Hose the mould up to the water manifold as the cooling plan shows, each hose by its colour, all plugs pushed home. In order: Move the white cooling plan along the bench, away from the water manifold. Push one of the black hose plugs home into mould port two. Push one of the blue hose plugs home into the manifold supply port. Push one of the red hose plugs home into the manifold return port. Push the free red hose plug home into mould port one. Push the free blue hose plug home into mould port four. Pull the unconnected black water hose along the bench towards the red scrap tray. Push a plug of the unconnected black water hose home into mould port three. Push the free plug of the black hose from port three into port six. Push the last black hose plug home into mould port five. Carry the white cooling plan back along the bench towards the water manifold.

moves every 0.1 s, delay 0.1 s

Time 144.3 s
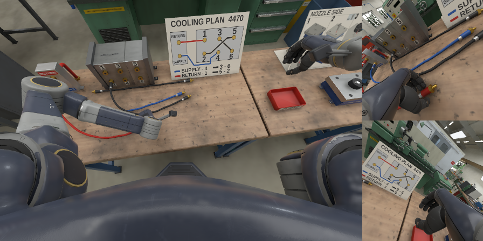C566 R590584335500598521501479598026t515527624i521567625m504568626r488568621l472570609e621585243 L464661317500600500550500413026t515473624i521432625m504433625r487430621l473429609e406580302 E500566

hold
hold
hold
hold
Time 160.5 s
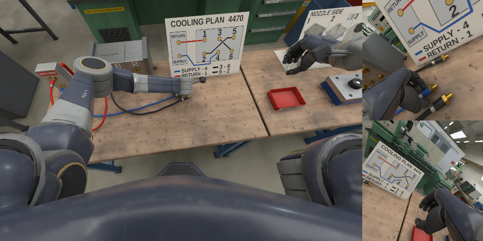C566 R590584335500598521501479598026t515527624i521567625m504568626r488568621l472570609e621585243 L497661362500600500539500408023t515473625i521435625m504435625r487436622l473433609e438577317 E500566

Lt500495500i500505500m500505500r500505500l500504500
Lt500494500i500505500m500505500r500505500l500504500
Lt500499499i500500499m500505500r500505500l500504500
Lt501496499i500502499m500501500r500505500l500506500
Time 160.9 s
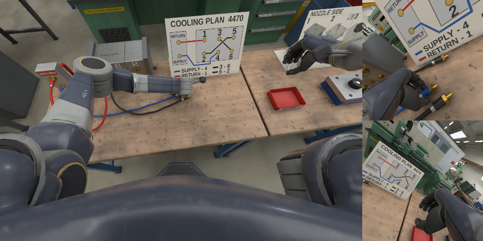C566 R590584335500598521501479598026t515527624i521567625m504568626r488568621l472570609e621585243 L497661362500600500539500408014t515470625i521440626m504441625r487442622l473439609e438577317 E500566

Lt501487496i500507498m500502498l500506500
L499501499t502478494i499511497m500504498l500504500
Lt503473490i499514495m500505497
hold
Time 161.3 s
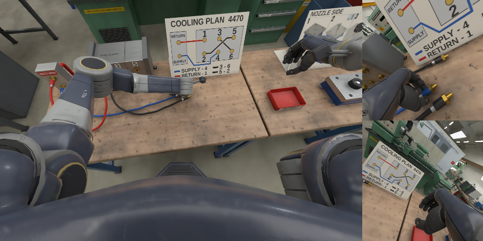C566 R590584335500598521501479598026t515527624i521567625m504568626r488568621l472570609e621585243 L497661362500600500539500408012t515469625i521440626m504442625r487445622l473445609e438577317 E500566

hold
hold
L499499499
L499493499
L498485499
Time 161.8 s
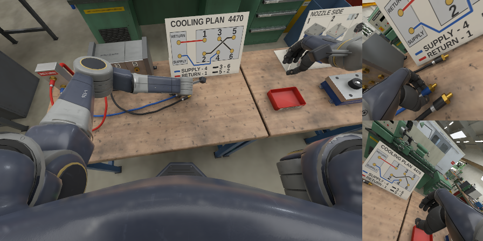C566 R590584335500598521501479598026t515527624i521567625m504568626r488568621l472570609e621585243 L497660362500600500539500408012t515468624i521440626m504442625r487445622l473445609e438577317 E500566

L496475499e493485503
L492468498500498500500e489481503
L484462497500496500500e483478502
L476458496499494500500
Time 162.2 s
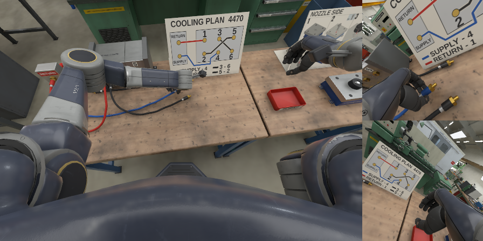C566 R590584335500598521501479598026t515527624i521567625m504568626r488568621l472570609e621585243 L495651362500600500540500408012t515468624i521440626m504442625r487445622l473445609e435571317 E500566

L467457496499491500500
L459461494500488501500e468478493
L450473493500484501500e468484490
L444486492499480501500e468494487
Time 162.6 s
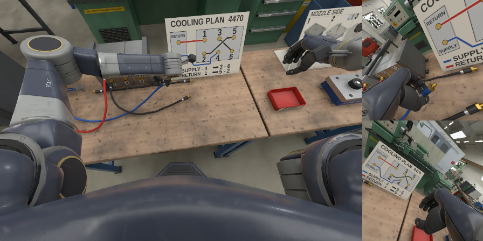C566 R590584335500598521501479598026t515527624i521567625m504568626r488568621l472570609e621585243 L482634360500600500552500414012t515467624i521440626m504442625r487445622l473445609e422562316 E500566

L443495492499476501500e471500486
L444499492499475501500e474499486
L448501492499475501500e478500487
L452503493499474501500e482505488
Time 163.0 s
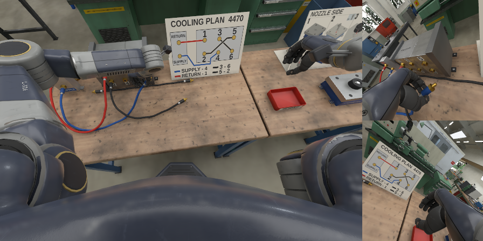C566 R590584335500598521501479598026t515527624i521567625m504568626r488568621l472570609e621584243 L455630357499600499580500440012t515467624i521440626m504442625r487445622l473445609e409560310 E500566

L456508493499474501500e487509490
L459515494499475501500e490512491
L464521494499476500500e494515493
L470525495499479500500
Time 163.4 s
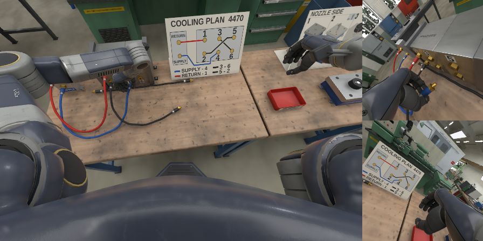C566 R590584335500598521501479598026t515527624i521567625m504568626r488568621l472570609e621585243 L437635354500600497597500475012t515467624i521440626m504442625r487445622l473445609e403563305 E500566

L477524496499483501500
L482520497499487501500
L487514497500490500500
L491508498500493500500
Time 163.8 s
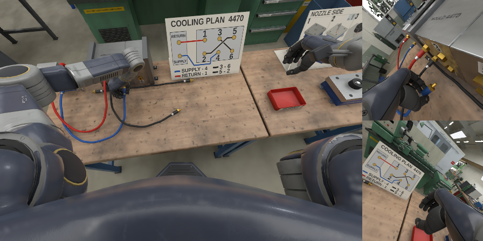C566 R590584335500598521501479598026t515527624i521567625m504568626r488568621l472570609e622585243 L427645353500600496600500499012t515467624i521440626m504442625r487445622l473445609e402570303 E500566

L496503498
L499501499
hold
hold
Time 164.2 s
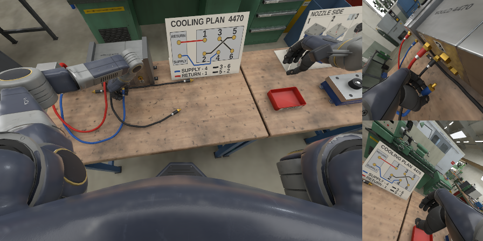C566 R590584335500598521501479598026t515527624i521567625m504568626r488568621l472570609e622585243 L426646353500600496600500503012t515467624i521440626m504442625r487445622l473445609e402572302 E500566

hold
hold
hold
L500499499
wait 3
L499500503
L499501508499499500500
L499502512498499500500
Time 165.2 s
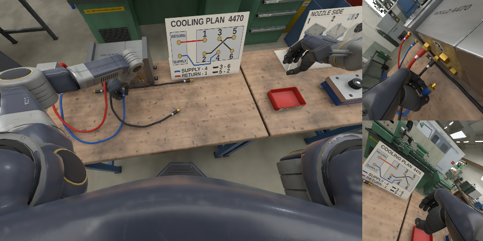C566 R590584335500598521501479598026t515527624i521567625m504568626r488568621l472570609e622585243 L426646354500600496600500503012t515467624i521440626m504442625r487445622l473445609e402572302 E500566

L498502515497499499500e513498510
L498501515e513498510
L498500514499499500500e512499508
L498500510e510500507
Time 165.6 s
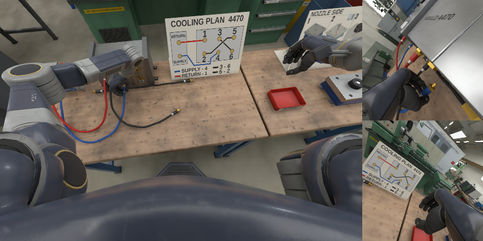C566 R590584335500598521501479598026t515527624i521567625m504568626r488568621l472570609e621585243 L425648360501600492600500505012t515467624i521440626m504442625r487445622l473445609e407572306 E500566

L498500508
L498500507
L499499506
L499499505
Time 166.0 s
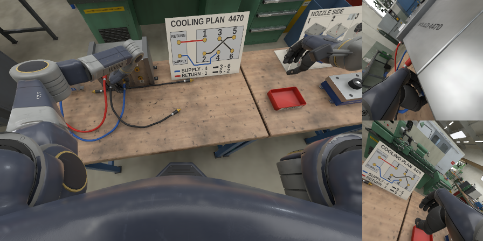C566 R590584335500598521501479598026t515527624i521567625m504568626r488568621l472570609e622584243 L425648364501600491600500505012t515467624i521440626m504442625r487445622l473445609e410571308 E500566

L499499505
L498500505
L499500504
L499499503
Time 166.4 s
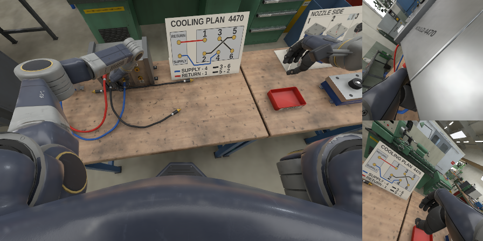C566 R590584335500598521501479598026t515527624i521567625m504568626r488568621l472570609e622584243 L424648367501600491600500505012t515467624i521440626m504442625r487445622l473445609e412572309 E500566

hold
hold
L499499504502500500500t503472489i499517494m501507497
L499499506t504469487i499518493m501508497
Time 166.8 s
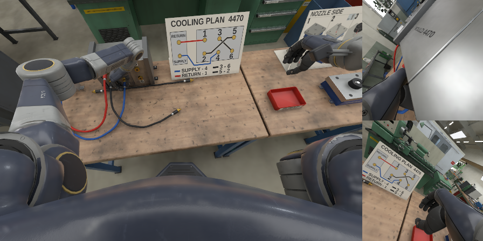C566 R590584335500598521501479598026t515527624i521567625m504568626r488568621l472570609e622584244 L424648367501600491600500505012t515467624i521440626m504442625r487445622l473445609e413572310 E500566

L499499508t504468486i499519493
L499499508r501503499
L499498509502501500500m500509496
L499498511
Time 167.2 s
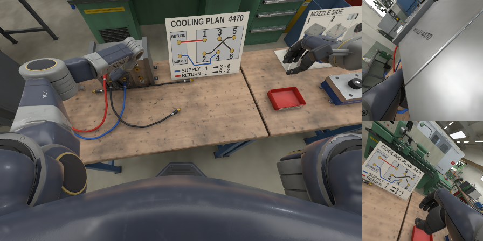C566 R590584335500598521501479598026t515527624i521567625m504568626r488568621l472570609e622584244 L424648369501600492600500506011t514466624i520439626m504441625r487444623l473445609e414572311 E500566

L499498512
L499498513
L499497512
L499497510
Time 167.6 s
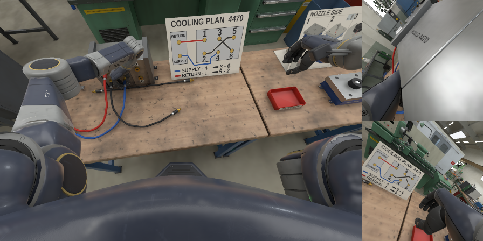C566 R590584336500598521501479598026t515527624i521567625m504568626r488568621l472570609e622584245 L424648371501600492600500505011t513466624i520439626m503441625r487444623l473445609e416572312 E500566

hold
Lt506468486i500521492m502510496r500504499l500501500
hold
hold
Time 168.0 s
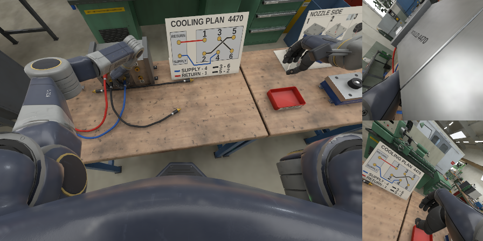C566 R590583336500598521501479598026t515527624i521567625m504568626r488568621l472570609e621584245 L424648372501600491600500506011t512466624i520439626m502441625r487444623l473445609e416573313 E500566

L499498506
L500498503
L500499498
L500499494t506467486r501507497
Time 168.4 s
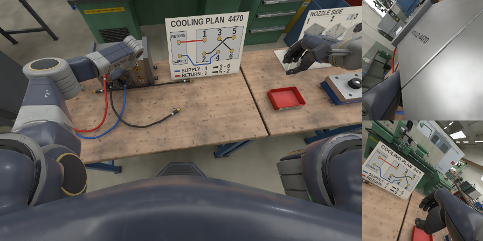C566 R590584336500598521501479598026t515527624i521567625m504568626r488568621l472570609e622584244 L424648371501600492600500506011t513466624i523439626m503441626r487445623l473446609e415572312 E500566

hold
L500499496
hold
hold
